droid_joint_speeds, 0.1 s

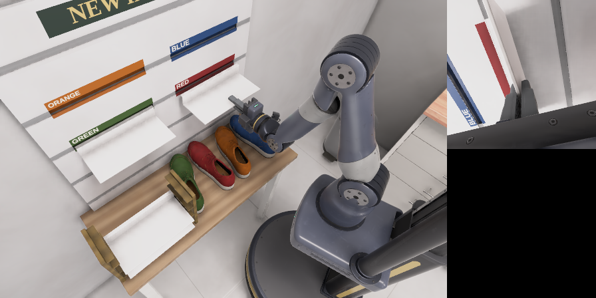R joints 4 33 126 14 -69 84, 536 -87 311, 95 -30 -1, -1 -1 -100, 4. Torso joints 483. Base. Camera 224 551 1006, 27 -52 -81, -86 -51 4

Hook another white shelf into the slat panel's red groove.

[0.02, 0.03, -0.16, -0.01, 0.11, 0.02, 1.00, 0.000, 0.000, 0.000, 0.00]
